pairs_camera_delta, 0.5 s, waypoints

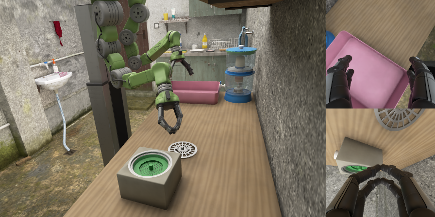R 34 77 794, 16 91 -37, 99 -13 11, 0, tips 18 -6 146, 18 6 146, -18 6 147, -18 -6 147. L 114 -222 1395, 19 98 -3, -96 18 -21, 126, tips 18 74 147, 18 -74 147, -18 -74 147, -18 74 147. Base. Camera 529, -7 -92 -38

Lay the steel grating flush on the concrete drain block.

R: position x=+42 y=+32 z=+104 rotation rx=-0.1 ry=+0.1 rz=+0.3 grip=+23 thumb thumb_x=+0 thumb_y=-14 thumb_z=+1 index index_x=+0 index_y=+13 index_z=+1 middle middle_x=+0 middle_y=+14 middle_z=-1 ring ring_x=+0 ring_y=-14 ring_z=+0 | L: position x=+0 y=+0 z=+0 | base forward=+0 left=+0 turn_left=+0.0
